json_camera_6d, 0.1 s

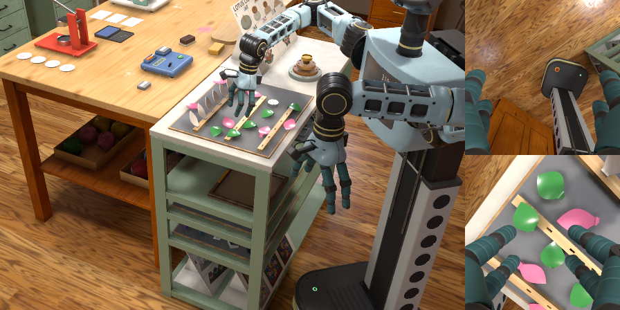R 22 -156 1840, -20 85 48, -30 -52 80, 52, tips 19 -34 131, 19 34 131, -19 34 131, -19 -34 131. L 182 66 1156, -3 81 59, -48 -53 70, 112, tips 19 66 131, 19 -66 131, -19 -66 131, -19 66 131. Base. Camera 1918, 3 -81 -59
{"right": {"position": [0.022, -0.156, 1.840], "rotation": [-0.935, -0.016, -0.355, -0.295, -0.522, 0.800], "gripper": 0.052, "thumb": [0.019, -0.034, 0.131], "index": [0.019, 0.034, 0.131], "middle": [-0.019, 0.034, 0.131], "ring": [-0.019, -0.034, 0.131]}, "left": {"position": [0.182, 0.066, 1.156], "rotation": [-0.875, 0.264, -0.405, -0.482, -0.529, 0.698], "gripper": 0.112, "thumb": [0.019, 0.066, 0.131], "index": [0.019, -0.066, 0.131], "middle": [-0.019, -0.066, 0.131], "ring": [-0.019, 0.066, 0.131]}, "base": [0.000, 0.000, 0.000]}

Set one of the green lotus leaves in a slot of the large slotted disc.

{"right": {"position": [0.000, -0.133, 1.812], "rotation": [-0.842, 0.083, -0.533, -0.495, -0.512, 0.702], "gripper": 0.052, "thumb": [0.019, -0.035, 0.131], "index": [0.019, 0.034, 0.131], "middle": [-0.019, 0.034, 0.131], "ring": [-0.019, -0.035, 0.131]}, "left": {"position": [0.182, 0.066, 1.156], "rotation": [-0.875, 0.265, -0.404, -0.482, -0.529, 0.698], "gripper": 0.112, "thumb": [0.019, 0.066, 0.131], "index": [0.019, -0.066, 0.131], "middle": [-0.019, -0.066, 0.131], "ring": [-0.019, 0.066, 0.131]}, "base": [0.000, 0.000, 0.000]}
